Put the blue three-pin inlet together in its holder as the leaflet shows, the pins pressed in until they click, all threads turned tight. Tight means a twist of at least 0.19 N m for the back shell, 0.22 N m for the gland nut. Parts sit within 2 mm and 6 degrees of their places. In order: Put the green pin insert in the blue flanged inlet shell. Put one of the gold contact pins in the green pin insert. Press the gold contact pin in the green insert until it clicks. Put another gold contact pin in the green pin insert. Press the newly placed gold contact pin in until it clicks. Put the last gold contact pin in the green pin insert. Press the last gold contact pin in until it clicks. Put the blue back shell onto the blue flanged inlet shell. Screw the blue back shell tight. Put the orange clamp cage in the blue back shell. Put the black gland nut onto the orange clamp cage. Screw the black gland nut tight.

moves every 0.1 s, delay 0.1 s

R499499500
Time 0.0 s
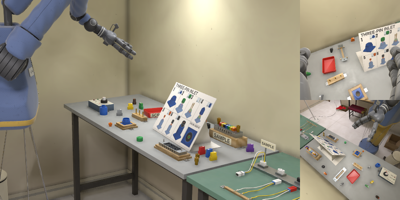C515 R477600930582555515511511401152t500408677i515590678m485590678e424487833

Re508505499
Re516511497
Re518513497
hold
hold
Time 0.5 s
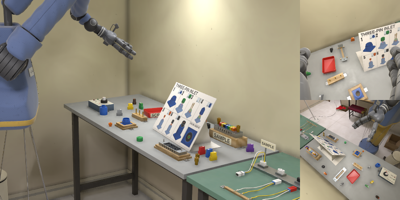C515 R477600930582556515511511401152t500408677i515590678m485590678e429491832

hold
B500500501
B500500508
B500500521
B500500535
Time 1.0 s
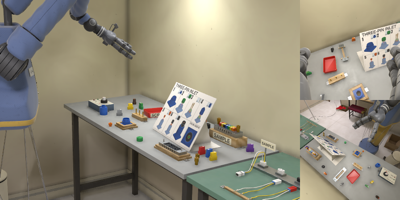C515 R474600933581555517513511402152t500408677i515590678m485590678e428490835

B500500548
B500500559
B500500568
B500500575
B500500578
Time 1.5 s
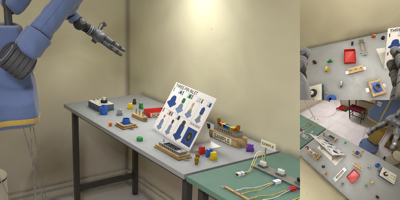C515 R449600965576556534534511407152t500408677i515590678m485590678e426490858

B500500577
B500500574
B500500569
B500500561
B500500550
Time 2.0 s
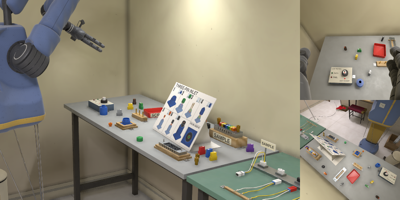C515 R412600994565555552557511418152t500408677i515590678m485590678e416490885

B500500536
B500500522
hold
hold
hold
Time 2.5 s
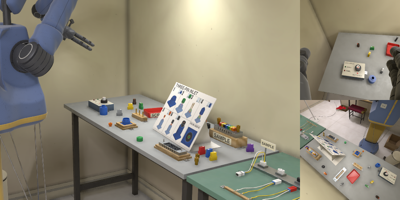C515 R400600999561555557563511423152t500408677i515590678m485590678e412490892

hold
hold
R505505491501502504500t500501500i500499500m500499500e497491491
R512511480503505508500t500510500i500490500m500490500e493481480
R520516467505509513500t500512500i500488500m500488500e506482474
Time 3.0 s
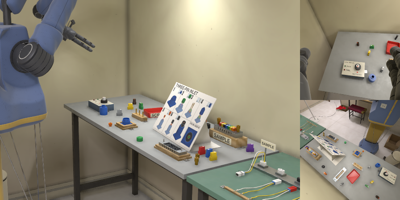C515 R402602998560557556560514422152t500409677i515589678m485589678e412489890

R525522459505511517500t500511499i500489499m500489499e532494475
R530525456505513519500t500508499i500490499m500490499e552504476
R532527456505514519500t500507500i500489500m500489500e558510476
R531527455504515518500t500506500i500488500m500488500e557513475
R528527455504515518500t500506500i500488500m500488500e556515472
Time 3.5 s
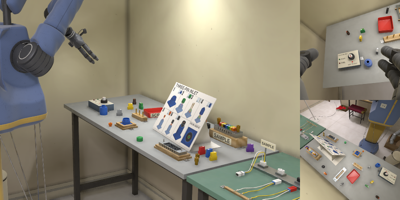C515 R417616974552570550531539413118t500427677i515567678m485567678e432487874

R527526456504516517500t500507500i500488500m500488500e555517470
R528526456503516517500t500508500i500488500m500488500e554519468
R529526456503516517500t500509500i500488500m500488500e554521464
R529527457502517516500t500509500i500488500m500488500e556525463
R527526459501516515500t500509500i500488500m500488500e555533464
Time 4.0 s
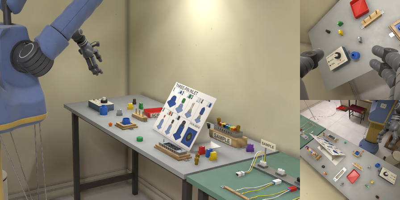C515 R432630950542581542492549413087t500439677i515549678m485549678e460496857

R525523462501516513500t500509500i500488500m500488500e550532464
R525523461501516513500t500509500i500488500m500488500e544529460
R526525459501517514500t500511500i500488500m500488500e540529455
R528526457500519514500t500512500i500495500m500495500
R529527456500519514500t500512500i500495500m500495500
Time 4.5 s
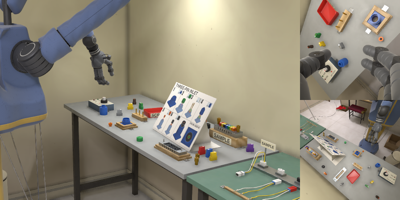C515 R447644929532589532454544423055t500454677i515532678m485532678e482511835

R529527456499519513500t500512500e535534445
R529527456499520513500t500501500i500499500m500499500e529532444
R528526456498520512500t500509498i500491498m500491498e525532444
R529526456498520512500t500505500i500499500m500499500e521533443
R529526456497521511500
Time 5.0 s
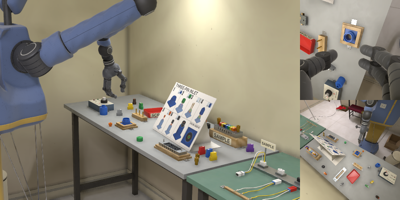C515 R462659906519596522422528445036t500467676i515526677m485526677e497528806

R529527456497521511500t500504499i500499500m500499500
R529527456496521510500t500501500i500502500m500502500e512534447
R529527456496521510500e507531450
R529527457495521509500e505529454
R529527457495521509500e503530455
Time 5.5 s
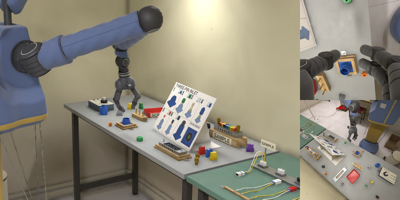C515 R477674882506599511403509477038t500469676i515529678m485529678e502544780

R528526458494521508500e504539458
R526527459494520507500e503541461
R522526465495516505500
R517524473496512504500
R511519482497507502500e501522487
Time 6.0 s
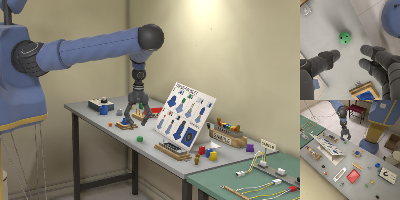C515 R490688863496600502400495509038t500469676i515530678m485530678e502561762

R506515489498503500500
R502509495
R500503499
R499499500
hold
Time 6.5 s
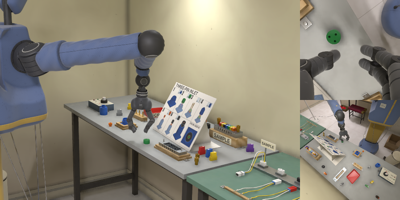C515 R492693860495600500401495511038t500469676i515530678m485530678e503565760

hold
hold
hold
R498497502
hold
